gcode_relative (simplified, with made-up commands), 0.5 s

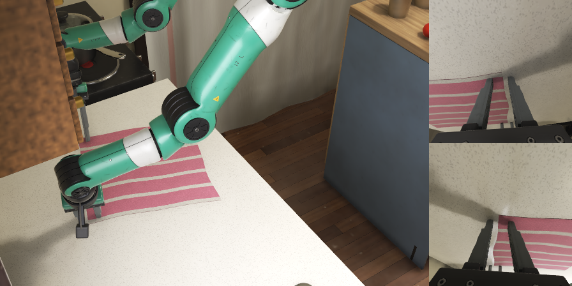R 389 -138 14, 1 43 -90, -100 2 0, 27. L 393 134 14, -1 -42 -91, 100 -3 0, 27. Base. Camera 338 1029 966, -19 -73 -66, -96 27 -1

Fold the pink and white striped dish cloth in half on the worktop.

T1 G91 G1 X-6.7 Y-0.4 Z0.7 A0.1 B-0.1 C0.0 S6.4
T2 G91 G1 X-7.7 Y-0.1 Z-0.4 A-0.2 B0.2 C-0.1 S6.6
